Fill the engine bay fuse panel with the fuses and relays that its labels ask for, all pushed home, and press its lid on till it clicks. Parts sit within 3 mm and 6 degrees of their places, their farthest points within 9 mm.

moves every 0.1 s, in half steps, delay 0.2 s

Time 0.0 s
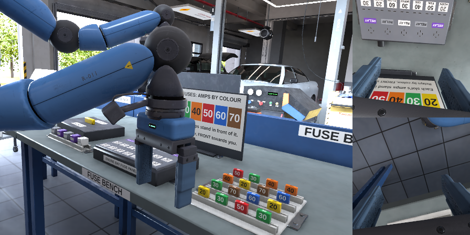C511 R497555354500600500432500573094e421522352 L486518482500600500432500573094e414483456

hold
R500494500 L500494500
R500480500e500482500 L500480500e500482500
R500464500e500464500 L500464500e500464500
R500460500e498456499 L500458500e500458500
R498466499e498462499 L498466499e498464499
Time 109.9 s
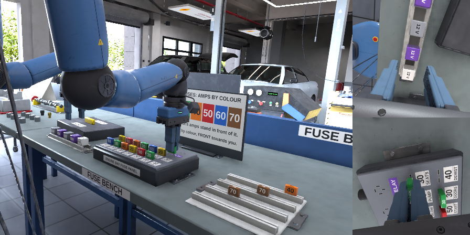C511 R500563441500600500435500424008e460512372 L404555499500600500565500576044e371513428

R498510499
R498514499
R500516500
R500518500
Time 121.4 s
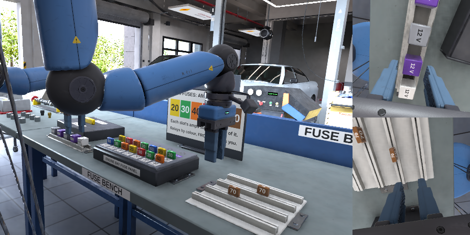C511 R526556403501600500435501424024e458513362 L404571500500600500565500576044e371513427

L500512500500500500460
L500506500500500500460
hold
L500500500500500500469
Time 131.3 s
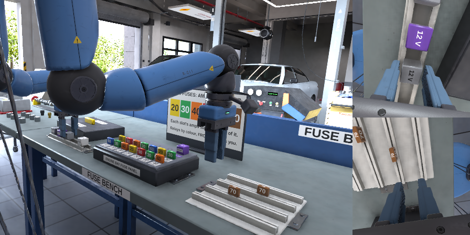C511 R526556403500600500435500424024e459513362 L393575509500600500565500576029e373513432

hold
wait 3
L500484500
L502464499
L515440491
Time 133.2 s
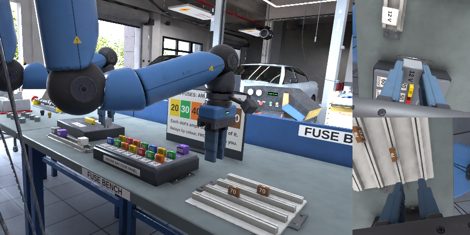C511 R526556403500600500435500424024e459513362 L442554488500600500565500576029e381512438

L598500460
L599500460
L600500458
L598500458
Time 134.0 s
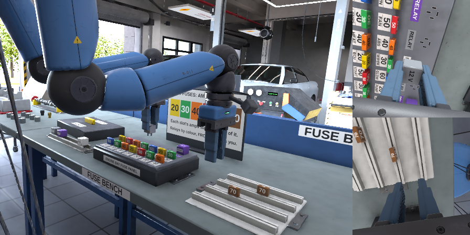C511 R526556403500600500435500424024e459513362 L485555469500600500565500576029e409504444

L558528476
L530530487
L509522496
L500512500
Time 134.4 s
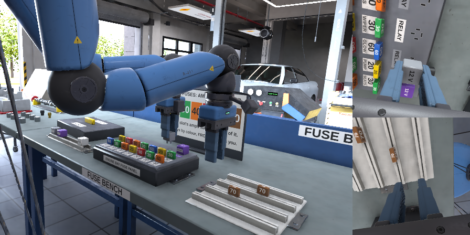C511 R526556403500600500435500424024e459513362 L498560463500600500565500576029e420499443

hold
hold
hold
L500504500
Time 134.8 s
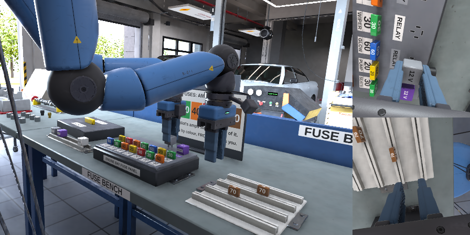C511 R526556403500600500435500424024e459513362 L498562463500600500565500576029e420499443

L500508500
L498510499
L498510499
L498512499
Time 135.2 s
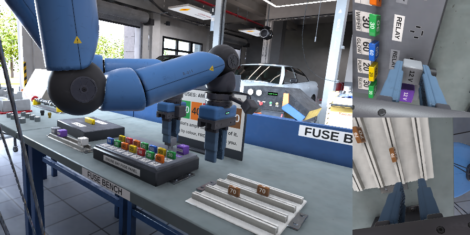C511 R526556403500600500435500424024e459513362 L498563463500600500565500576029e420499443

L500514500
L500518500
L500526500
L500534500
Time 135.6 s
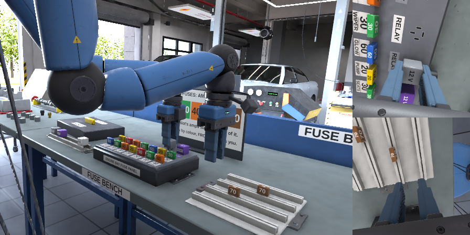C511 R526556403500600500435500424024e459513362 L498565463500600500565500576029e421498444

L500540500
L500540500
hold
hold
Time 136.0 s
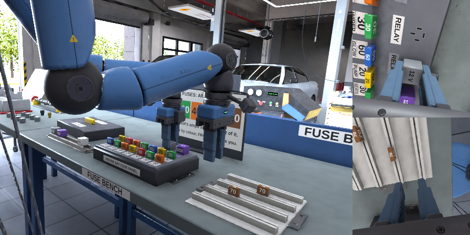C511 R525555402501600500435501424024e458512362 L497567463501600500565499576029e421497444

L500516500
L500502500500500500515
L500498500
hold
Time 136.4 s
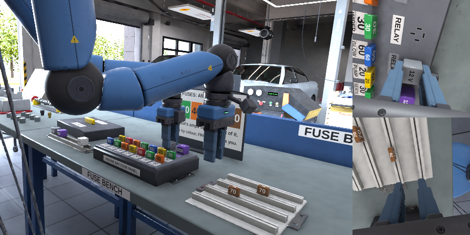C511 R526556403500600500435500424024e459513362 L498567463500600500565500576029e421498444

hold
hold
hold
L500498500
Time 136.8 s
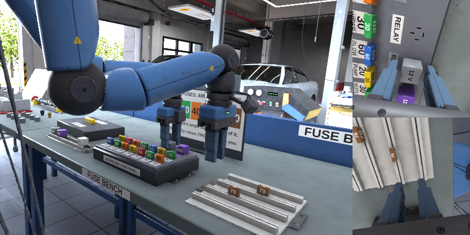C511 R526556403500600500435500424024e459513362 L498566463501600500565500576044e420498444

L498482501
L489466503
L460464512
L428470522
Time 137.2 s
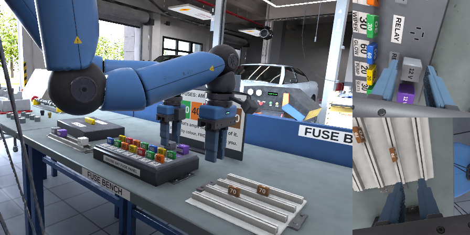C511 R526556403500600500435500424024e459513362 L497563464501600500565500576044e419499443

L405482531
L396492535
L394498534
L396500535
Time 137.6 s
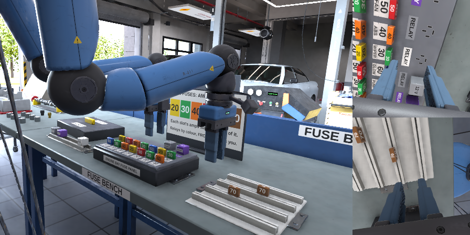C511 R526556403500600500435500424024e459513362 L478558470501600500565499576044e403507442

L398500535
L396500535
L394502534
L394502534
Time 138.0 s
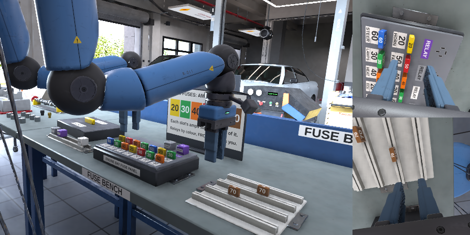C511 R526556403500600500435500424024e459513362 L456558478501600500565499576044e386512439

L396502535
L396504535
L398512533
L403520532501500502500
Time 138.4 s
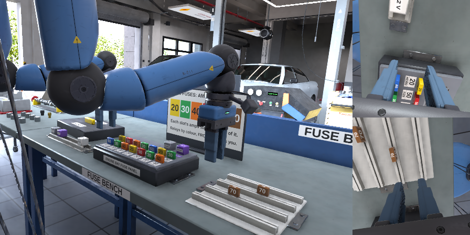C511 R526556403500600500435500424024e459513362 L432558485501600500565500576044e374513432

L421534527
L443546520
L470542511
L491528504
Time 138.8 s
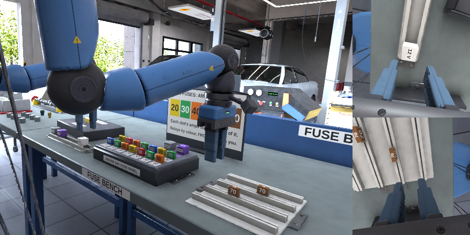C511 R526556403500600500435500424024e459513362 L415565491501600500565500576044e369513426

L500514500
hold
L500500500
hold
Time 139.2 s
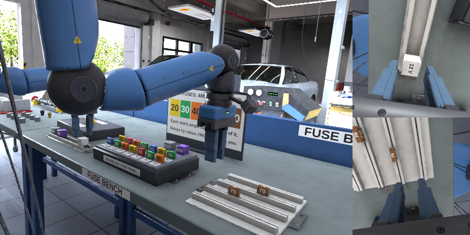C511 R526556403500600500435500424024e459513362 L414569491500600500565500576044e369513425

L500502500
L500514500
L501526498
L501524498
L500516500500500500460
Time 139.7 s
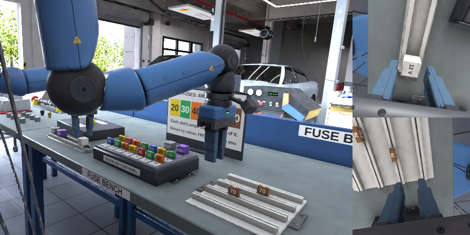C511 R526556403500600500435500424024e459513362 L414571491500600500565500576044e369513425

L500510500500500500460
L500504500500500500460
L500502500
L500500500500500500470
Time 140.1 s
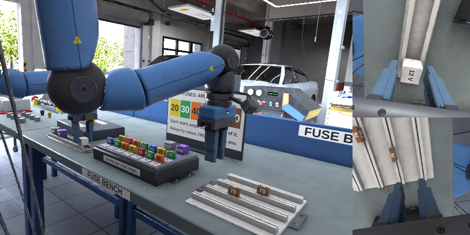C511 R526556403500600500435500424024e459513362 L414575491500600500565500576037e369513425

hold
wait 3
L500482500
L504458499
L522434495
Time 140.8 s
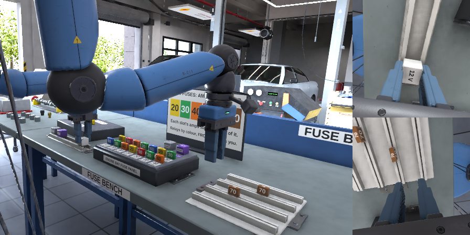C511 R526556403500600500435500424024e459513362 L414574491500600500565500576029e369513425

L544420489
L571432482
L593454477
L604472474
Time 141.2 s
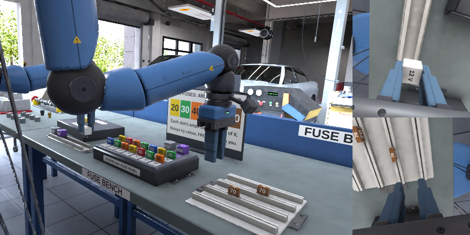C511 R526556403500600500435500424024e459513362 L421560489500600501565500576029e371513430

L609486473
L610494473
L610498473
L609500471
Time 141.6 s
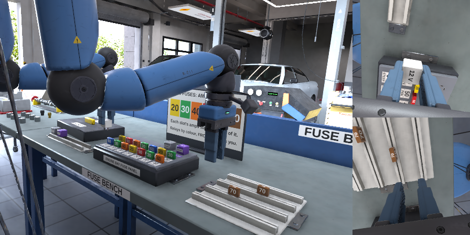C511 R526556403500600500435500424024e459513362 L444555484499600500565500576029e383512438

L609500471
L610502473
L608506475
L593516477
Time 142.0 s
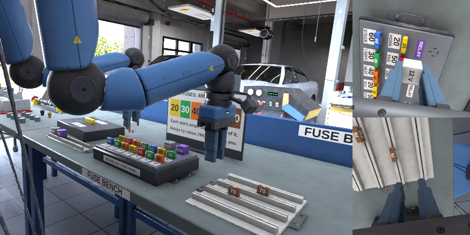C511 R526556403500600500435500424024e459513362 L468554477499600500565500576029e400508444

L573526482
L540528490
L513526497
L500516500
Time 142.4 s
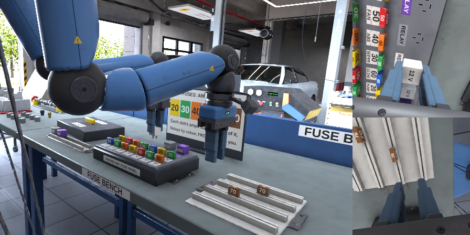C511 R526556403500600500435500424024e459513362 L486559473499600500565500576029e412503445

hold
hold
hold
L500506500
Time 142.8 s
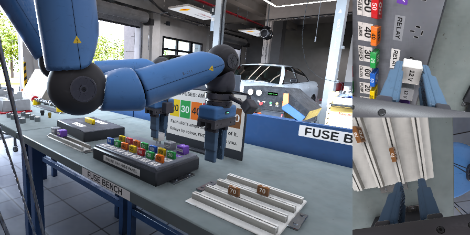C511 R526556403500600500435500424024e459513362 L487561473500600500565500576029e412503445

L500510500
L500510500
L500508500
L498510499
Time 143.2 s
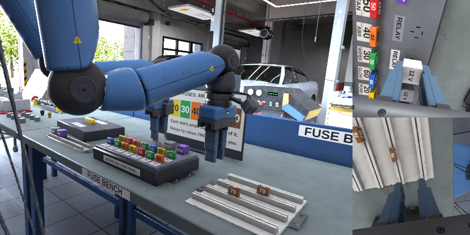C511 R526556403500600500435500424024e459513362 L487563473500600500565500576029e412503445

L498514499
L500520500
L500528500
L500534500
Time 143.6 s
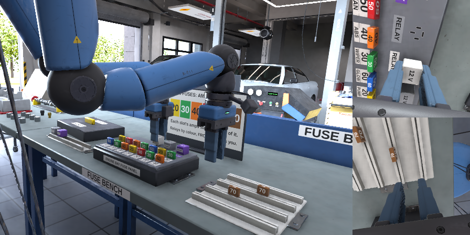C511 R526556403500600500435500424024e459513362 L487565473500600500565500576029e412503445

L500542500
hold
L500538500
hold
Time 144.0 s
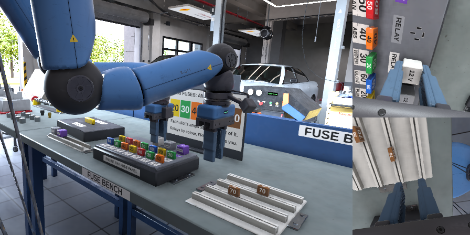C511 R525555402501600500435501424024e458513362 L487566472500600501565499576029e413502446

hold
L500516500
L500502500500500500515
L500500500
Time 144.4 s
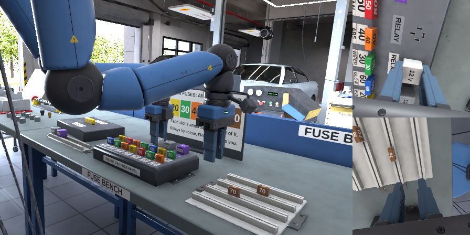C511 R525556402501600500435501424024e458513362 L487567473500600500565500576029e413502446

hold
hold
L496492499
L496478501
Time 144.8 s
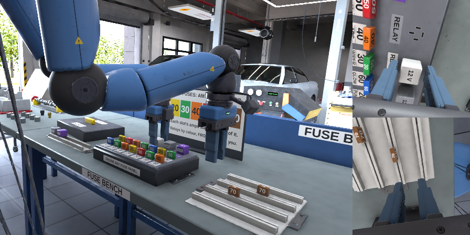C511 R526556403500600500435500424024e459513362 L487567473500600500565500576044e412503445

L490466506
L462466519
L431472534
L408482542
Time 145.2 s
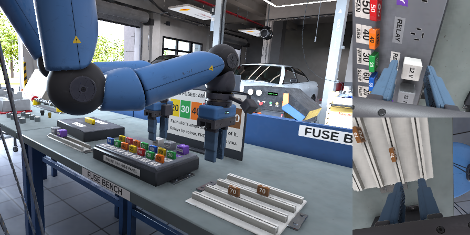C511 R526556403500600500435500424024e459513362 L485561473500600500565500576044e409504445

L399492546
L397498547500500500500
L398500548
L401500546
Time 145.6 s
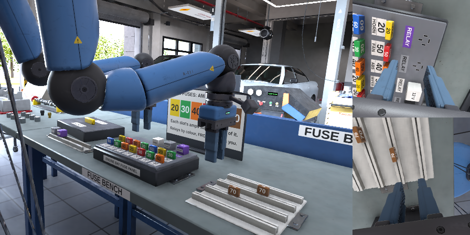C511 R526556403500600500435500424024e459513362 L465558483500600500565500576044e394510444

L401500546
L400502548
L398502548
L398500548
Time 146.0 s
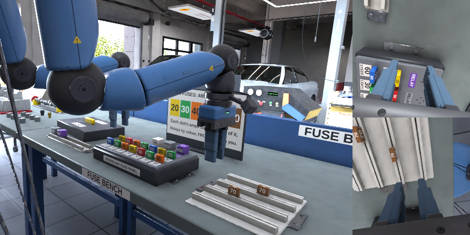C511 R526556403500600500435500424024e459513362 L443558493501600500565500576044e382512440

L398500548
L400502548
L400502548
L400500550
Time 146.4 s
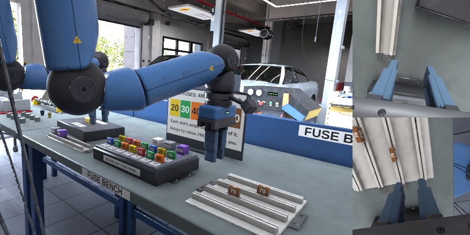C511 R526556403500600500435500424024e459513362 L421558504501600500565500576044e377513438

L398500550
L398502548
L400504548
L400510550
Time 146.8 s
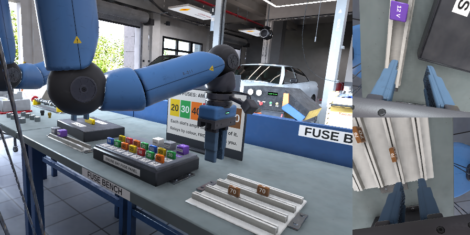C511 R526556403500600500435500424024e459513362 L398558514501600500565500576044e375513439

L405520547
L421534539
L443544528
L471540517
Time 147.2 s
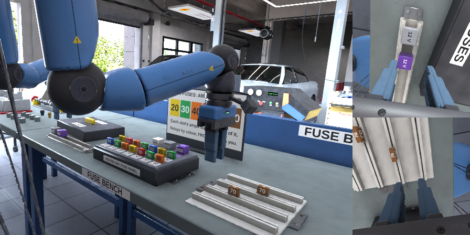C511 R526556403500600500435500424024e459513362 L378561524501600500565499576044e373512445

L492530506
L500516500
hold
hold
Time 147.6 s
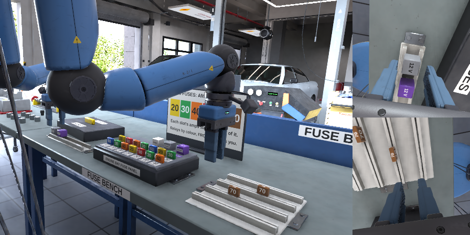C511 R526556403500600500435500424024e459513362 L372569527500600500565500576044e372512447

hold
L500514500
L500526500
L502524501
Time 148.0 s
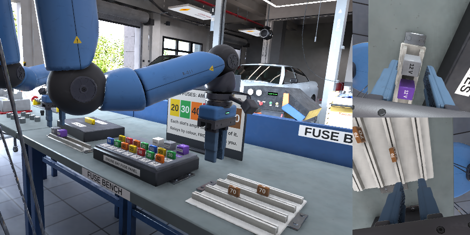C511 R526556403500600500435500424024e459513362 L372570527500600500565500576044e373512447

L502516501500500500460
L500508500500500500460
L500504500500500500460
L500502500
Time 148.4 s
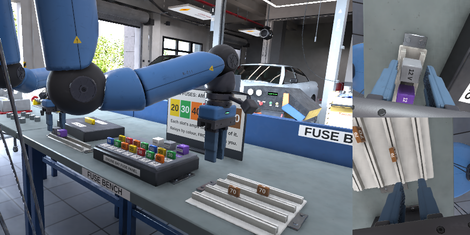C511 R526556403500600500435500424024e459513362 L372575527500600500565500576044e373512447

L500500500500500500470
hold
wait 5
L498484499
L502464499
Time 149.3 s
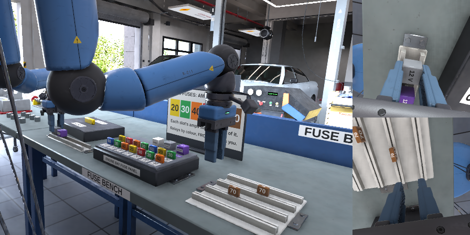C511 R526556403500600500435500424024e459513362 L372575527500600500565500576029e373511447

L517440492
L533424484
L557432474
L577450467
